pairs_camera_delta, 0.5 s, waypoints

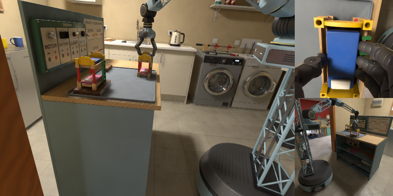R -8 -309 1140, -5 91 40, 100 7 -2, 53, tips 0 -43 176, 30 34 178, 0 34 178, -30 34 178. Base. Camera 1139, 8 -91 -40

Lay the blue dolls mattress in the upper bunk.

position x=+0 y=+0 z=+0 grip=+5 thumb thumb_x=+0 thumb_y=-2 thumb_z=+0 index index_x=+0 index_y=+3 index_z=+0 middle middle_x=+0 middle_y=+3 middle_z=+0 ring ring_x=+0 ring_y=+3 ring_z=+0 | base forward=+1 left=+0 turn_left=+0.0
